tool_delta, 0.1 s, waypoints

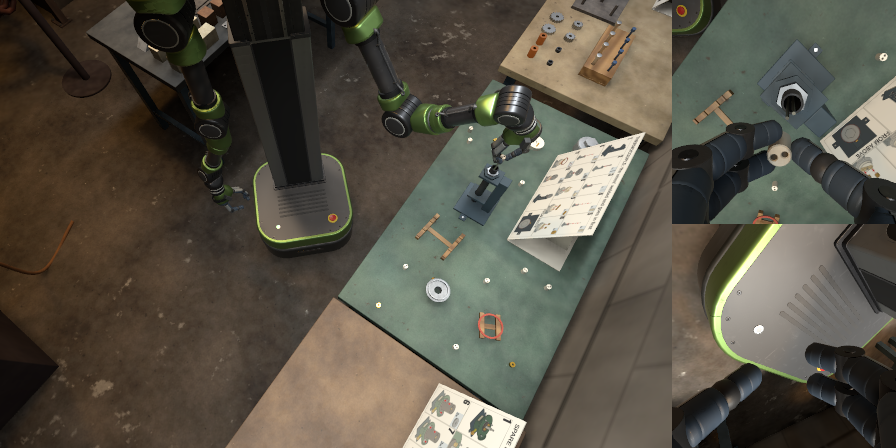R -440 1576 798, 52 84 13, 44 -40 81, 29, tips 0 -24 145, 12 23 147, -12 23 146. L 464 987 638, -3 100 1, 100 3 5, 6, tips 0 12 145, 12 -10 147, -12 -12 146. Base. Camera 2042, -2 92 40, 100 2 0

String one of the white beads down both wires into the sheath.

R500500500500500500499i500500500m500500500 L502501505500501491494t500496499i500503498m500503499 B500500500
